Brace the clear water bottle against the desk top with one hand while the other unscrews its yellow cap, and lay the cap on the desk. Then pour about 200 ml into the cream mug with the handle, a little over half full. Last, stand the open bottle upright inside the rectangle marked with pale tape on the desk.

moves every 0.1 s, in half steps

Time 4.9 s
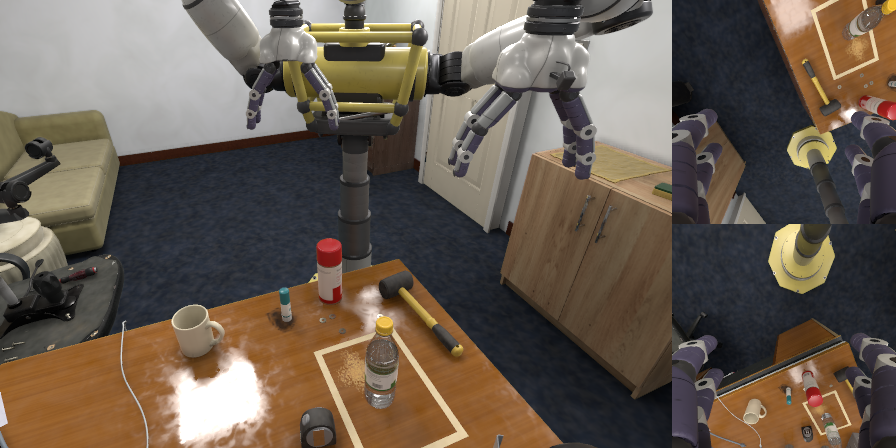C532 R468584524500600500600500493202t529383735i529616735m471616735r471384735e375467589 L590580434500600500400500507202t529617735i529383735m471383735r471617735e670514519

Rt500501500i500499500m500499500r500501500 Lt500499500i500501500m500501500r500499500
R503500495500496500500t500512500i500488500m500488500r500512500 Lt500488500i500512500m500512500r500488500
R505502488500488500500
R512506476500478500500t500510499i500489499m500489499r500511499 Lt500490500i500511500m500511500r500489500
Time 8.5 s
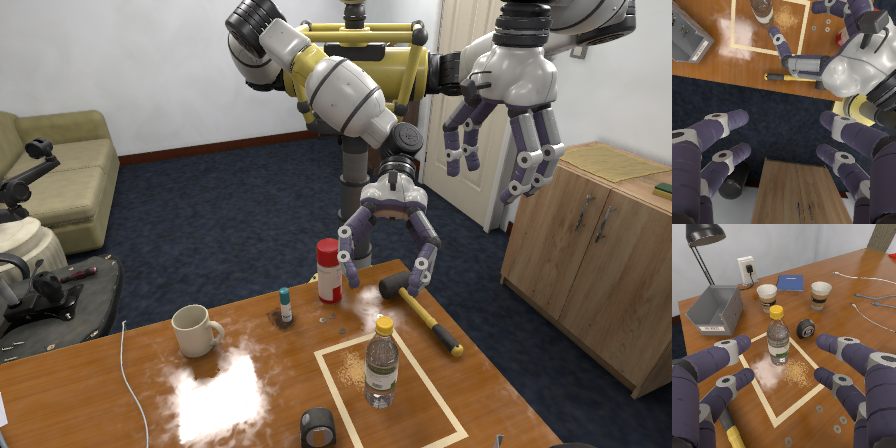C532 R523633404483550415402500519100t529437734i529563734m471562734r471437734e449524522 L574583425500600500454500589110t529568734i529432735m471432735r471568735e655519507

R516586468460480506500e483624455 L467506481498556501500
R512572471466484504500e477630459 L465508479498556501500
R511552480471488502500e474612470 L465510481498558501500
R505532488479492500500e480580481 L468506482498556501500
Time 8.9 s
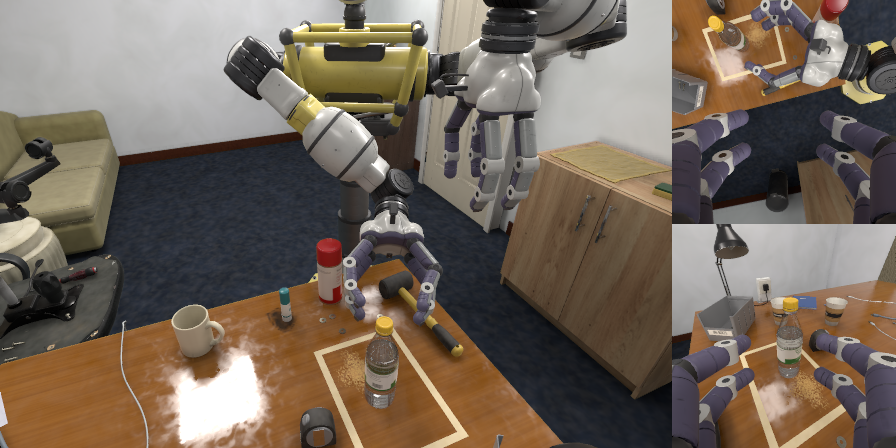C532 R526645398490530405401499510100t529437734i529563734m471562734r471437734e446548515 L566585420499600500495500600110t529568734i529432735m471432735r471568735e649522503

R501516496e485538492 L471506486499548498500
Re489512497 L478506488499538498500
R500498500 L483502491498526501500
L490500495498518501500
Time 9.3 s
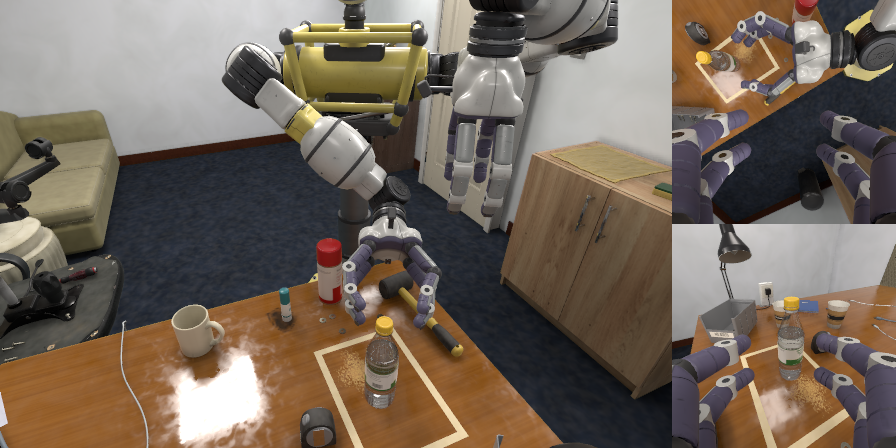C532 R526646397491528404400500509100t529437734i529563734m471562734r471437734e445553513 L562586418500600501521499598110t529568734i529432735m471432735r471568735e643524500

L497502497
hold
hold
hold
R498508492500502500500t500505500i500495500m500495500r500505500
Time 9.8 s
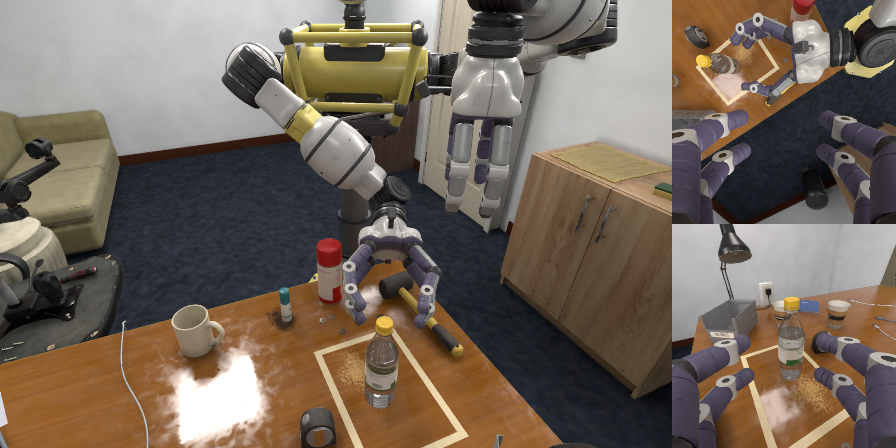C532 R526646397491528404400500509100t529437734i529563734m471562734r471437734e445553513 L562586418500600500523500597110t529568734i529432735m471432735r471568735e643524500

R495516483500504500500
R493530471500506500500t500505500i500495500m500495500r500505500 L500500500
R491536461500510500500i500497500r500503500
R488540451500510500500t500508499i500488499m500488499r500512499e515572495
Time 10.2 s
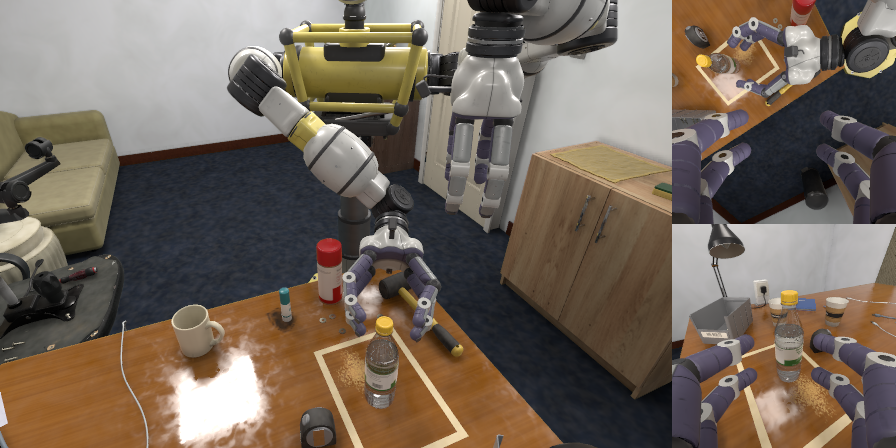C532 R524651392487528405401500514089t529442735i529558734m471557734r471442734e448560513 L562586418500600500523500597110t529568734i529432735m471432735r471568735e643524500

R487540448500510500500t500503500i500496500m500496500r500504500e505582496
R485536448t500509499i500488499m500488499r500512499e508568498
R488524453498502501500t500497501i500505501m500505501r500495501e513540502
R491516461e507528502
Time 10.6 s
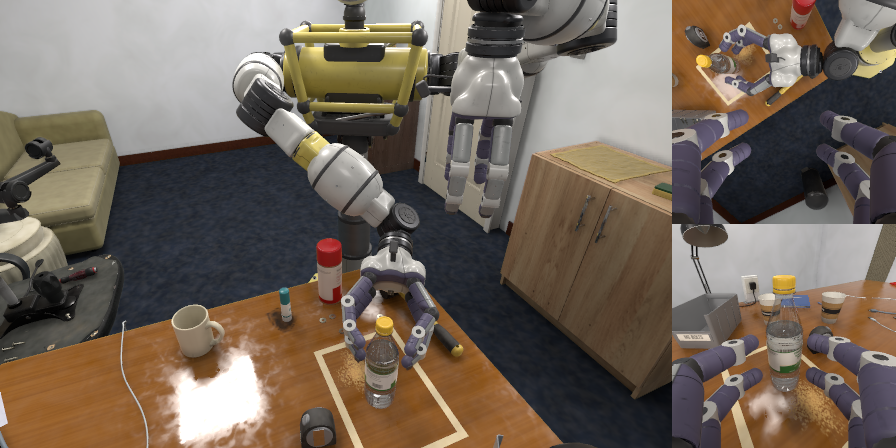C532 R521658381481528406402499520073t529450734i529548734m471548734r471452734e451574513 L562586418500600500523500597110t529568734i529432735m471432735r471568735e643524500

R492508467e492530500
R493506475i500503500r500497500e487534498
R494510479e485528500
Re494514500
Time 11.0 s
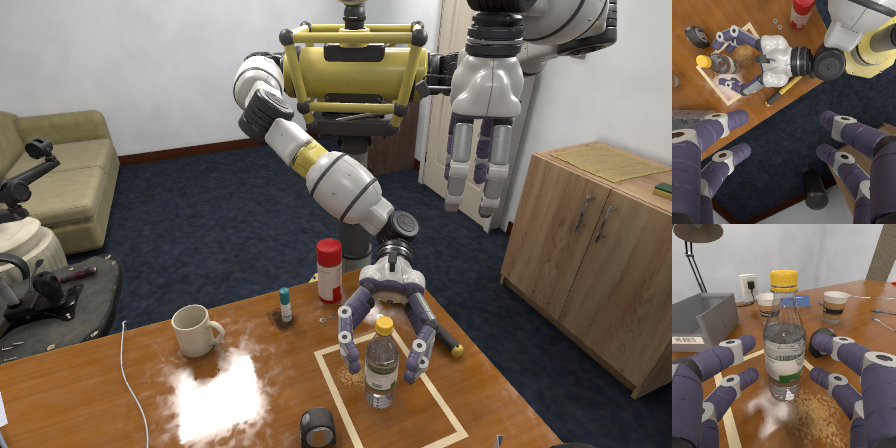C532 R520660376481528406402499520085t529444735i529556735m471555735r471444735e451580513 L562586418500600500523500597110t529568734i529432735m471432735r471568735e643524500

L500498500
R501498502
hold
hold
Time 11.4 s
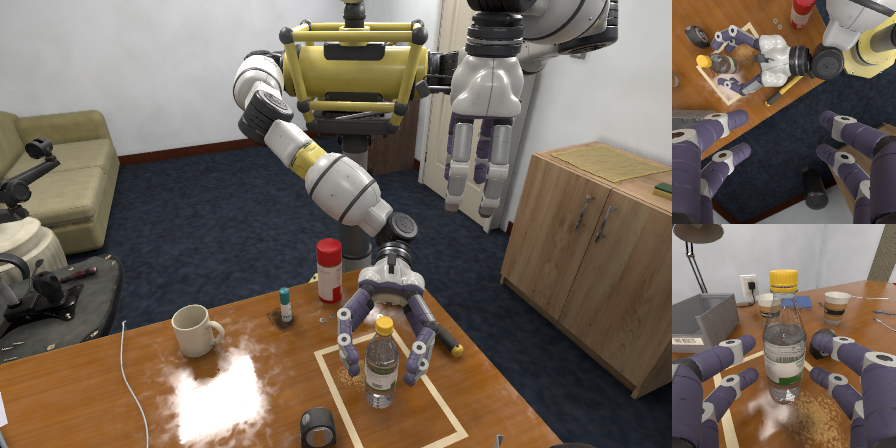C532 R520660375481528406402500519085t529444735i529556735m471555735r471444735e450580513 L562586418500600500523500597110t529568734i529432735m471432735r471568735e643523500

hold
Rt500506500i500495500m500495500r500505500
hold
Rt500506500i500495500m500495500r500505500
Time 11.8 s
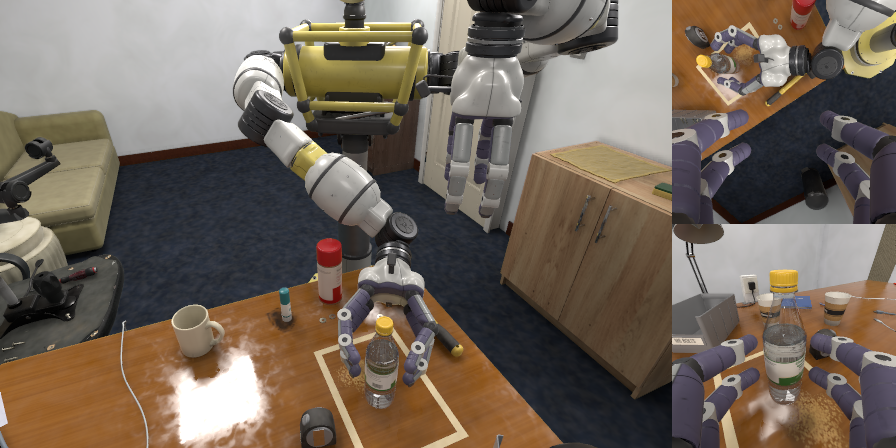C532 R520660375482528406402500519078t529449735i529553735m471552735r471447735e450580513 L562586418500600500523500597110t529568734i529432735m471432735r471568735e643523500

Rt500506500i500495500m500495500r500505500
Rt500506500i500495500m500494500r500505500
Rt500506500i500494500r500506500
Rt500506500i500494500m500494500r500506500
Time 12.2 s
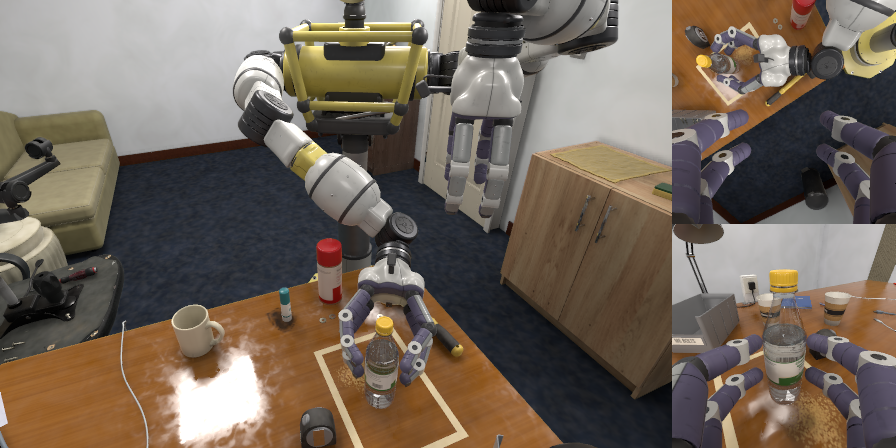C532 R520660375482528406402500519065t529456735i529547735m471546735r471453735e450580513 L562586418500600500523500597110t529568734i529432735m471432735r471568735e643523500

Rt500506500i500494500m500494500r500506500
Rt500506500i500494500m500494500r500506500
Rt500501500i500494500m500494500r500506500
Ri500499500m500500499r500506500
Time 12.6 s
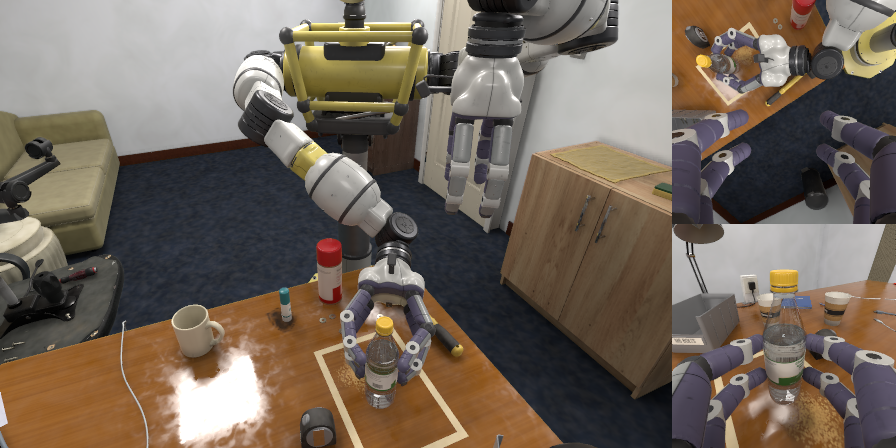C532 R520660375482528406402500519056t529460735i529542735m471542735r471459735e450580513 L562586418500600500523500597110t529568734i529432735m471432735r471568735e643523500

Rt500505499i500496499m500496499r500504499
Rt500512497i500488497m500488497r500512497
Rt500517495i500479494m500479494r500519494
Rt500517494i500476492m500476493r500522493
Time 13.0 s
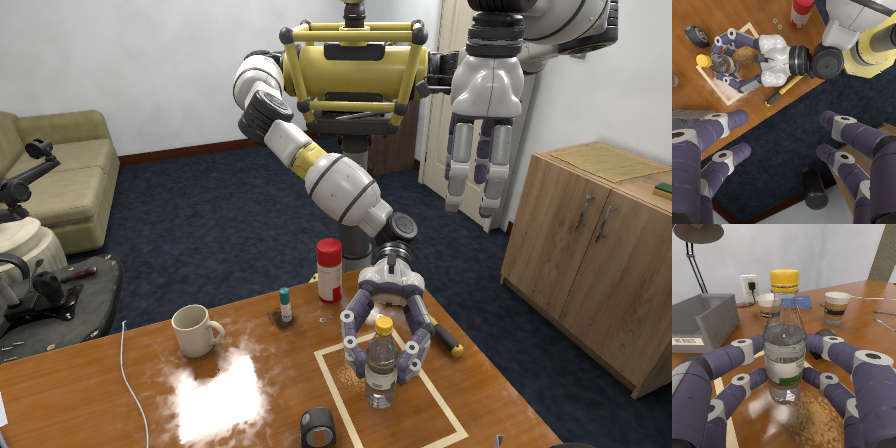C532 R520660375482528406402500519053t529462735i529541735m471540735r471462734e450580513 L562586418500600500523500597110t529568734i529432735m471432735r471568735e643523500

Rt500516495i500476493
Rr500520494
Ri500478494r500519494
hold
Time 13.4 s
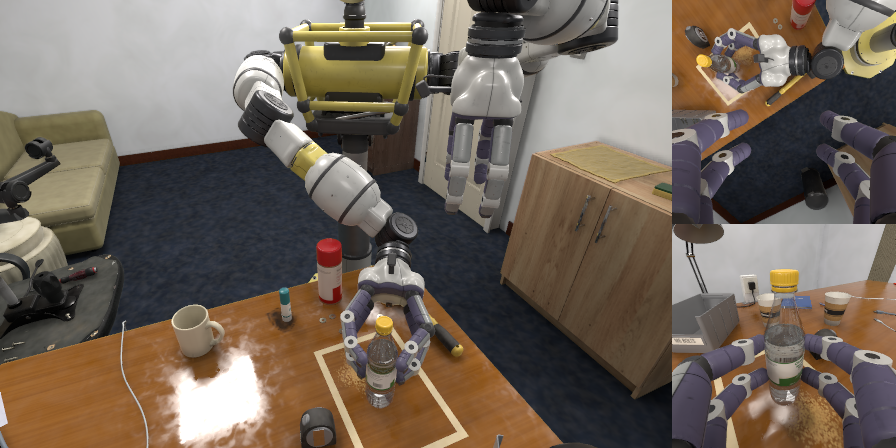C532 R520660375482528406402500519049t529464734i529538734m471538734r471463734e450580513 L562586418500600500523500597110t529568734i529432735m471432735r471568735e643523500

R500494500 L497504497t500488500i500512500m500512500r500488500
R501482502 L491510492
R503466510 L482520482499502498500t500488500i500512500m500512500r500488500
R509452524500498500500 L474530474t500488500i500512500m500512500r500488500
